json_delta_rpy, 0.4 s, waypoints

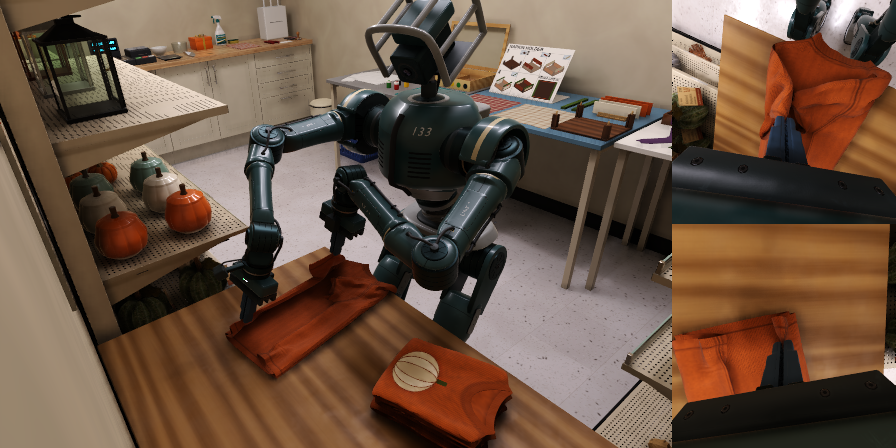R 585 -49 855, 27 -15 -95, 9 -98 18, 2. L 312 -49 914, 11 -22 -97, -7 97 -23, 2. Base. Camera 935 746 1551, -54 -69 -49, -76 64 -6

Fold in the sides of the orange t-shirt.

{"right": {"position": {"x": -2.5, "y": 22.2, "z": -4.8}, "rotation": {"roll": -5.6, "pitch": -0.6, "yaw": 0.0}, "grip": 0.00}, "left": {"position": {"x": -4.7, "y": 49.9, "z": -11.7}, "rotation": {"roll": -7.1, "pitch": -0.3, "yaw": 0.1}, "grip": 0.00}}
